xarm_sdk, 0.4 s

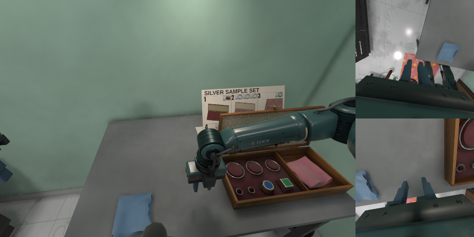R 354 -127 88, 0 0 -100, 2 -100 0, 35. L 339 349 282, -1 0 -100, 1 -100 0, 16. Base. Head -8 37. Camera 115 -11 568, 79 -11 -60, -13 -99 0
right.set_servo_cartesian([354.2, -126.5, 88.3, 180.0, 0.2, 1.1])
right.set_gripper_position(273)
left.set_servo_cartesian([339.2, 349.3, 281.8, -179.9, 0.5, 0.4])
left.set_gripper_position(127)
base.move(0.0, 0.0, 0.0)
head.move(-7.6, 37.2)

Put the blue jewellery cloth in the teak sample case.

right.set_servo_cartesian([347.3, -25.1, 84.4, 180.2, 0.2, 1.1])
left.set_servo_cartesian([339.1, 349.2, 281.7, -179.9, 0.5, 0.4])
base.move(0.0, -0.1, 0.0)
